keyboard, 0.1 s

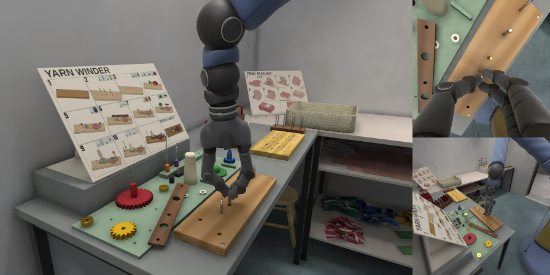R 55 302 583, 10 99 8, 99 -10 0, 0, tips 0 -10 176, 15 11 178, -15 4 176. Base. Camera 373, 0 29 96, 100 0 0

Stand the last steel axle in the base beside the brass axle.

> f1
